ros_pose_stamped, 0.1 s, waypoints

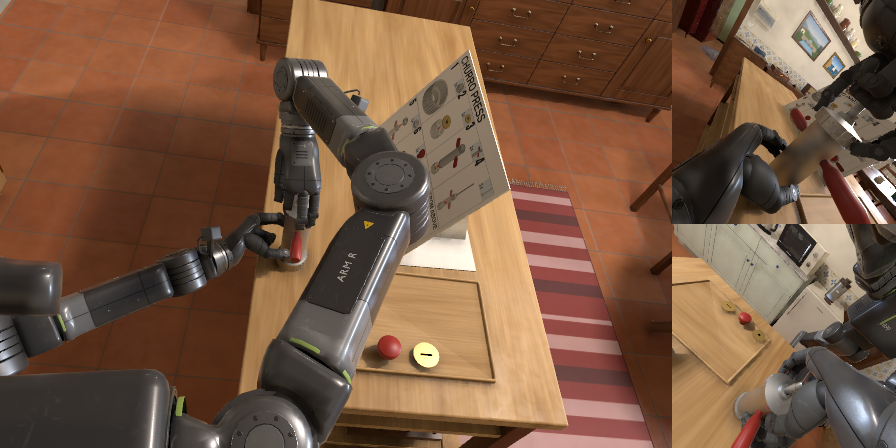R 474 -328 169, -1 0 -100, -100 -1 1, 57, tips 15 9 124, 24 81 125, 6 81 126, -10 40 66, -21 39 60. L 477 -322 65, -8 -97 -23, -100 8 0, 43, tips 14 -17 124, 23 -74 126, 5 -75 126, -10 -43 56, -22 -42 51. Base. Camera -114 -191 888, 59 -21 -78, -13 -98 17
right_pose: {position: {x: 0.4742, y: -0.3277, z: 0.1692}, orientation: {x: 0.712, y: -0.702, z: -0.003, w: 0.001}}
right_gripper: {position: 0.0570}
right_thumb: {thumb_x: 0.0151, thumb_y: 0.0092, thumb_z: 0.1242}
right_index: {index_x: 0.0242, index_y: 0.0811, index_z: 0.1255}
right_middle: {middle_x: 0.0061, middle_y: 0.0813, middle_z: 0.1256}
right_ring: {ring_x: -0.0095, ring_y: 0.0402, ring_z: 0.0659}
right_little: {little_x: -0.0212, little_y: 0.0387, little_z: 0.0596}
left_pose: {position: {x: 0.4766, y: -0.3224, z: 0.0646}, orientation: {x: 0.530, y: -0.577, z: 0.421, w: 0.457}}
left_gripper: {position: 0.0429}
left_thumb: {thumb_x: 0.0143, thumb_y: -0.0166, thumb_z: 0.1241}
left_index: {index_x: 0.0233, index_y: -0.0743, index_z: 0.1259}
left_middle: {middle_x: 0.0048, middle_y: -0.0748, middle_z: 0.1255}
left_ring: {ring_x: -0.0101, ring_y: -0.0428, ring_z: 0.0556}
left_little: {little_x: -0.0218, little_y: -0.0418, little_z: 0.0509}
base: {forward: 0.0000, left: 0.0000, turn_left: 0.000}

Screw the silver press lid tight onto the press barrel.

right_pose: {position: {x: 0.4740, y: -0.3283, z: 0.1685}, orientation: {x: 0.638, y: -0.770, z: 0.000, w: 0.001}}
right_gripper: {position: 0.0552}
right_thumb: {thumb_x: 0.0150, thumb_y: 0.0082, thumb_z: 0.1244}
right_index: {index_x: 0.0232, index_y: 0.0801, index_z: 0.1255}
right_middle: {middle_x: 0.0061, middle_y: 0.0823, middle_z: 0.1256}
right_ring: {ring_x: -0.0095, ring_y: 0.0402, ring_z: 0.0664}
right_little: {little_x: -0.0211, little_y: 0.0388, little_z: 0.0601}
left_pose: {position: {x: 0.4770, y: -0.3220, z: 0.0640}, orientation: {x: 0.530, y: -0.578, z: 0.419, w: 0.458}}
left_gripper: {position: 0.0287}
left_thumb: {thumb_x: 0.0189, thumb_y: -0.0626, thumb_z: 0.1061}
left_index: {index_x: 0.0211, index_y: -0.0501, index_z: 0.1190}
left_middle: {middle_x: 0.0055, middle_y: -0.0520, middle_z: 0.1174}
left_ring: {ring_x: -0.0095, ring_y: -0.0415, ring_z: 0.0563}
left_little: {little_x: -0.0210, little_y: -0.0409, little_z: 0.0517}
base: {forward: 0.0006, left: 0.0007, turn_left: 0.000}
